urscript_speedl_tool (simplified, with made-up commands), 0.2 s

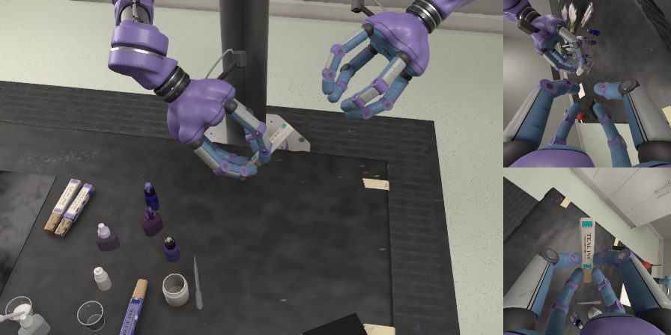R -1 708 598, 67 71 -22, -32 1 -95, 28, tips 0 -26 178, 26 1 178, 2 22 178, -21 -1 177. L 161 635 676, -69 53 -48, -21 49 84, 44, tips 0 32 179, 32 0 179, 0 -32 179, -31 0 179. Camera 894, 0 78 63, 100 0 0

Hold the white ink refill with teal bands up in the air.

right: speedl(in_tool([0.084, -0.056, 0.098, -0.05, 0.11, 0.11]), a=5)
right: rq_move(238)
right: set_thumb([0.000, 0.000, 0.000])
right: set_index([0.000, 0.000, 0.000])
right: set_middle([0.000, 0.000, 0.000])
right: set_ring([0.000, 0.000, 0.000])
left: speedl(in_tool([-0.001, 0.000, 0.125, 0.00, 0.00, 0.00]), a=5)
left: rq_move(197)
left: set_thumb([0.000, 0.000, 0.000])
left: set_index([0.000, 0.000, 0.000])
left: set_middle([0.000, 0.000, 0.000])
left: set_ring([0.000, 0.000, 0.000])
